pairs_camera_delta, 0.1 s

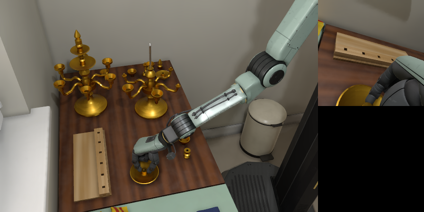R -56 241 1183, -7 82 56, -95 -22 21, 6, tips 18 38 148, 22 74 150, 8 52 80, -13 49 71. Base. Camera 1009, 0 -74 -68

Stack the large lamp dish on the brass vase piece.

position x=+0 y=-4 z=-3 grip=-6 thumb thumb_x=+5 thumb_y=+24 thumb_z=-9 index index_x=+3 index_y=-24 index_z=-9 middle middle_x=+0 middle_y=+0 middle_z=-3 ring ring_x=+0 ring_y=+0 ring_z=-2
